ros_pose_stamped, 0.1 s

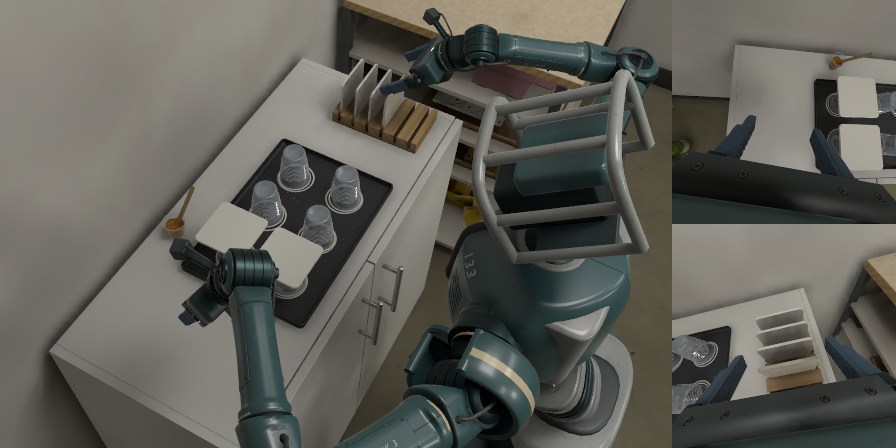R 453 -411 949, 75 0 -66, 1 -100 0, 110. L 469 261 991, 49 -9 -87, -17 -99 0, 76. Base. Camera 26 707 2002, 27 -54 -80, -88 -48 3
right_pose: {position: {x: 0.4533, y: -0.4109, z: 0.9487}, orientation: {x: -0.912, y: -0.003, z: -0.411, w: 0.001}}
right_gripper: {position: 0.1096}
left_pose: {position: {x: 0.4686, y: 0.2614, z: 0.9908}, orientation: {x: 0.963, y: -0.082, z: 0.256, w: 0.023}}
left_gripper: {position: 0.0756}
base: {forward: 0.0000, left: 0.0000, turn_left: 0.000}

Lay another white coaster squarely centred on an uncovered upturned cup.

right_pose: {position: {x: 0.4539, y: -0.4108, z: 0.9421}, orientation: {x: -0.909, y: -0.011, z: -0.416, w: -0.003}}
left_pose: {position: {x: 0.4687, y: 0.2611, z: 0.9907}, orientation: {x: 0.963, y: -0.083, z: 0.257, w: 0.023}}
base: {forward: -0.0002, left: -0.0001, turn_left: 0.000}
